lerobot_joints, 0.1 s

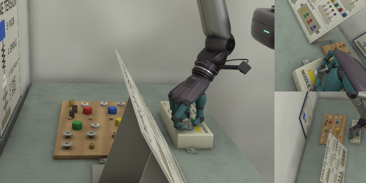R joints -15 67 -4 134 -22 -58 -7, 334 119 28, 0 0 -100, 77 64 0, 21, tips 17 22 108, 17 71 108, 7 44 65, -10 42 57, -22 41 52. Torso joints 841. Base. Camera 511 1062 423, -4 -95 -30, -100 3 5
{"j1.pos": -15.2, "j2.pos": 67.1, "j3.pos": -4.4, "j4.pos": 134.0, "j5.pos": -22.4, "j6.pos": -58.1, "j7.pos": -7.0, "grip.pos": 22, "thumb_x.pos": 16.7, "thumb_y.pos": 21.9, "thumb_z.pos": 107.5, "index_x.pos": 17.0, "index_y.pos": 71.2, "index_z.pos": 108.0, "middle_x.pos": 6.5, "middle_y.pos": 44.1, "middle_z.pos": 65.2, "ring_x.pos": -9.8, "ring_y.pos": 42.3, "ring_z.pos": 56.8, "little_x.pos": -22.2, "little_y.pos": 41.2, "little_z.pos": 51.6, "t1.pos": 841.0, "forward.pos": 0.0, "left.pos": 0.0, "turn_left.pos": 0.0}

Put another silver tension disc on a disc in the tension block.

{"j1.pos": -15.2, "j2.pos": 67.1, "j3.pos": -4.4, "j4.pos": 134.0, "j5.pos": -22.4, "j6.pos": -58.0, "j7.pos": -7.0, "grip.pos": 22, "thumb_x.pos": 16.4, "thumb_y.pos": 21.8, "thumb_z.pos": 106.9, "index_x.pos": 16.8, "index_y.pos": 72.6, "index_z.pos": 107.9, "middle_x.pos": 6.5, "middle_y.pos": 43.1, "middle_z.pos": 72.2, "ring_x.pos": -9.8, "ring_y.pos": 41.3, "ring_z.pos": 60.8, "little_x.pos": -21.2, "little_y.pos": 40.2, "little_z.pos": 54.6, "t1.pos": 841.0, "forward.pos": 0.0, "left.pos": -0.1, "turn_left.pos": 0.0}
